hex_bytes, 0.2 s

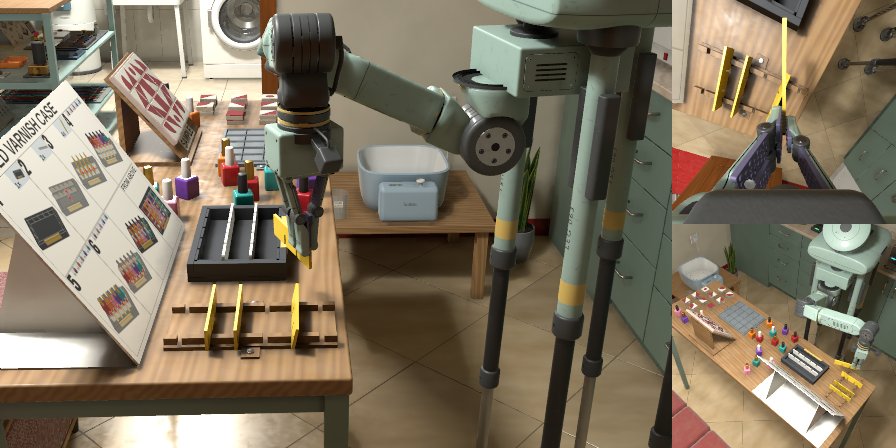R -37 433 949, 0 100 0, 90 0 43, 3. Base. Camera 562, 0 40 92, 100 -1 0

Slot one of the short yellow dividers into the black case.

90F822802800808636FFF800800800
